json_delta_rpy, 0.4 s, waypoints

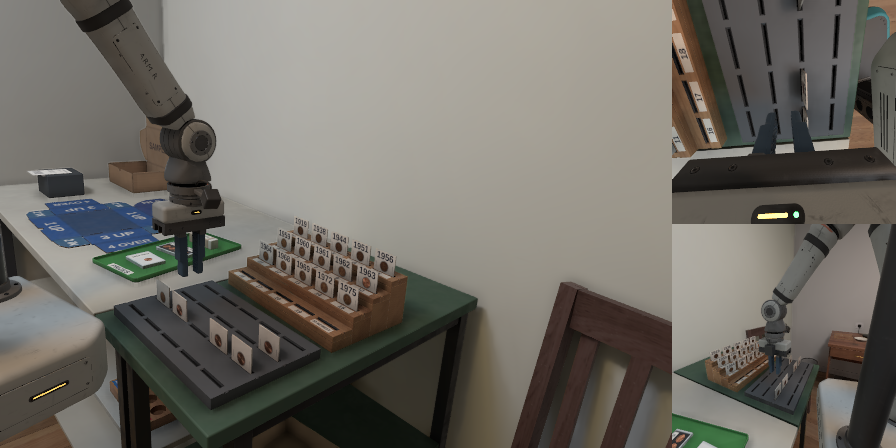R 122 384 915, 1 0 -100, -23 -97 0, 17. Base. Camera 733 -133 1238, -50 82 -28, 84 54 8

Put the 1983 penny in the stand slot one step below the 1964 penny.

{"arm": {"position": {"x": -43.4, "y": -22.7, "z": -15.1}, "rotation": {"roll": -0.1, "pitch": 0.0, "yaw": 0.5}}}
